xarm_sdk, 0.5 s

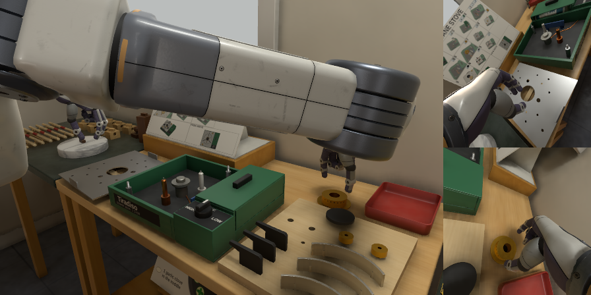R 618 -470 844, 0 0 -100, 71 71 0, 48, tips 15 4 124, 15 89 126, 6 43 74, -10 40 66, -22 39 60. L 485 185 932, 0 0 -100, -63 78 0, 24, tips 15 -27 124, 24 -66 125, 7 -67 125, -10 -40 66, -21 -39 59. Base. Camera -119 -509 1186, 85 40 -34, 41 -91 -3
right.set_servo_cartesian([617.8, -469.8, 844.2, -179.8, -0.1, 134.8])
right.set_gripper_position(421)
right.move_thumb(15.2, 3.9, 124.4)
right.move_index(15.0, 89.5, 125.6)
right.move_middle(6.5, 43.4, 74.1)
right.move_ring(-10.1, 40.4, 66.1)
right.move_little(-21.7, 39.3, 59.5)
left.set_servo_cartesian([485.3, 185.1, 931.7, -179.8, -0.1, -141.2])
left.set_gripper_position(213)
left.move_thumb(15.2, -27.2, 124.5)
left.move_index(23.8, -66.0, 125.2)
left.move_middle(6.8, -66.6, 125.4)
left.move_ring(-10.2, -40.1, 65.8)
left.move_little(-21.1, -38.7, 59.5)
base.move(0.0, 0.0, 0.0)

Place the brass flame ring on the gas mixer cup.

right.set_servo_cartesian([618.4, -471.2, 821.0, -179.8, 0.1, 134.8])
right.set_gripper_position(424)
right.move_thumb(15.2, 3.4, 124.3)
right.move_index(15.1, 90.3, 125.4)
right.move_middle(6.5, 43.4, 74.2)
right.move_ring(-10.1, 40.4, 66.3)
right.move_little(-21.5, 39.3, 59.1)
left.set_servo_cartesian([485.1, 185.4, 931.6, -179.7, -0.1, -141.2])
left.set_gripper_position(214)
left.move_thumb(15.2, -26.8, 124.5)
left.move_index(23.8, -65.8, 125.7)
left.move_middle(6.8, -66.7, 125.5)
left.move_ring(-10.2, -40.2, 65.8)
left.move_little(-21.5, -38.6, 59.1)
base.move(0.1, -0.1, 0.0)
